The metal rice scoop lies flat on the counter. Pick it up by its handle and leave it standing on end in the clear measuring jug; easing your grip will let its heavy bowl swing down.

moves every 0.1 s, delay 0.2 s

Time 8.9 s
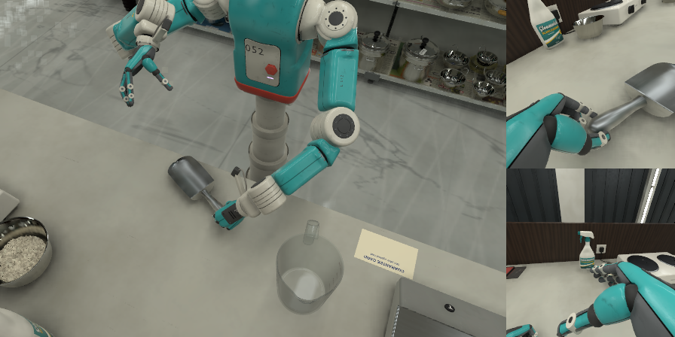C553 R454617382541562433417495445063t510492581i514569582m503570583r492570580l481569568e430631447 L484684358477581555578481560011t510485583i510457584m504472549r493474544l486474539e546642384

L501492502499501502500t502475490i504521489r500500498
L501484503497501504500i504522489m500500498r500500498l500500498
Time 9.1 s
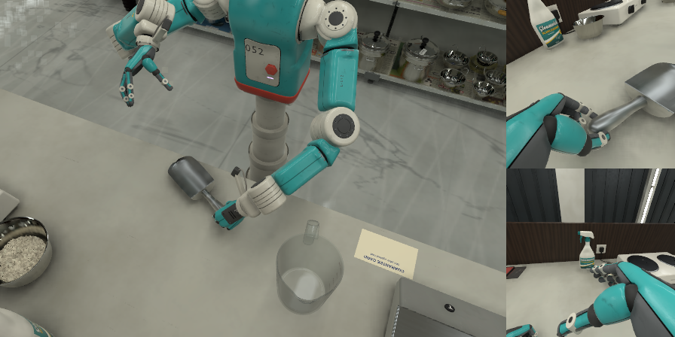C553 R454617382541562433417495445063t510492581i514569582m503570583r492570580l481569568e430631447 L484684358477581555578481560010t510485582i510458583m504471548r493474543l486474539e546642384

L501474504495500506500r500500498
L500466505494500508500t503476491m500500498r500500498l500500498e517491496
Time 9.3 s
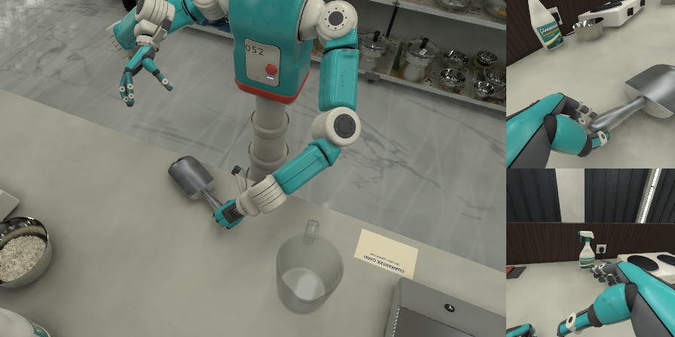C553 R454617382541562433417495445063t510492581i514569582m503570583r492570580l481569568e430631447 L484682358476581554578483560009t510484582i511458583m504471547r493474542l486474537e547642384

L499460506494500508500m500500498r500500498
L498457507495500507500
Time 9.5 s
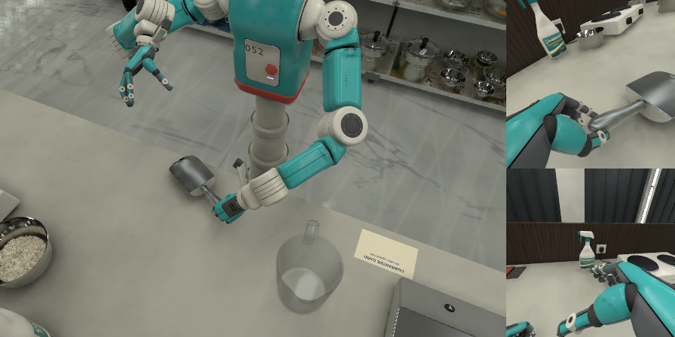C553 R454617382541562433417495445063t510492581i514569582m503570583r492570580l481569568e430631447 L484677358472582551579489560009t510484582i511458583m504471546r493474541l486474536e550642383

L496457509497500505500
L494458511m500500498r500499498l500499499
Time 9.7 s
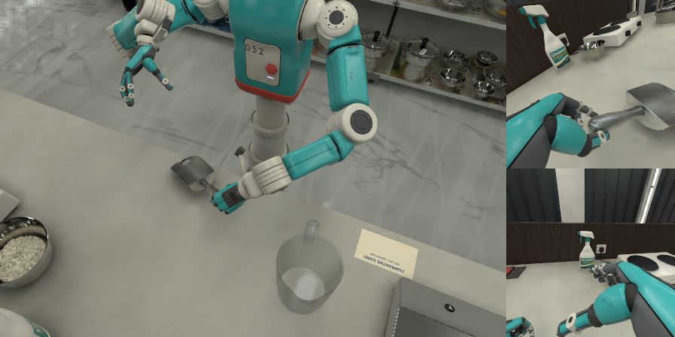C553 R454617382541562433417495445063t510492581i514569582m503570583r492570580l481569568e430630447 L483668359468582547579496561009t510484582i511458583m504471545r493474539l486474535e554639382

L492458512
L491459513500500500500
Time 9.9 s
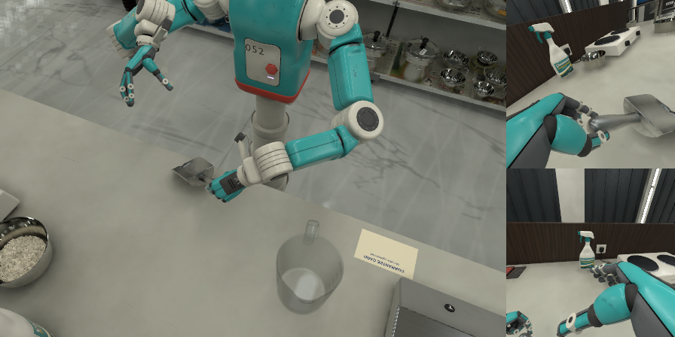C553 R455617382541562433417495445063t510492581i514569582m503570583r492570580l481569568e430631447 L483662360465582546579500561009t510484582i511458583m504471544r493474539l486474535e556637381

L490460515
L489461517
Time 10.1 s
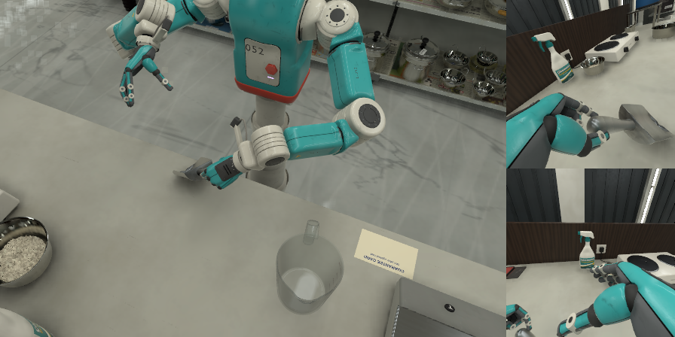C553 R454617382541562433417495445063t510492581i514569582m503570583r492570580l481569568e430631447 L480651363465582546579500561009t510484582i511458583m504471543r493473538l486473534e556634380

L488464518t504476490i503522490m500499499r500499499l500500499
L489469518
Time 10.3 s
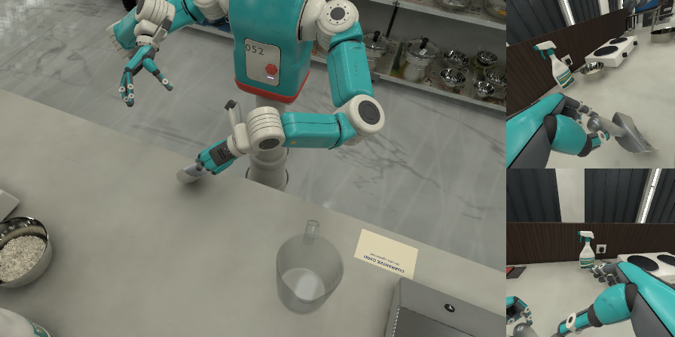C553 R454617382541562433417495445063t510492581i514569582m503570583r492570580l481569568e430631447 L478643366465582546579500561009t510484582i511458583m504471542r493473538l486473534e554631378

L490475516
L492481513
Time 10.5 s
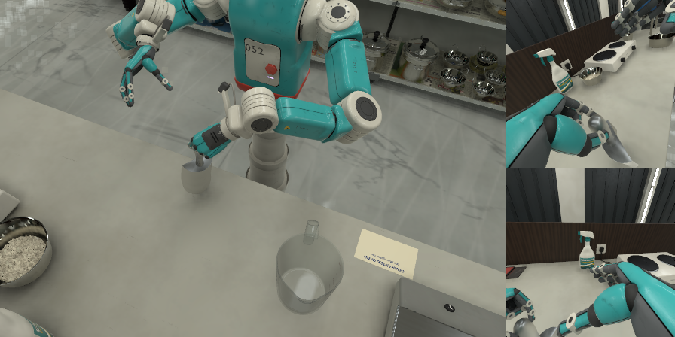C553 R454617382541562433417495445063t510492581i514569582m503570583r492570580l481569568e430631447 L475636370465582546579500561010t510484582i511458583m504471542r493472537l485473534e551627377

L496489508
hold
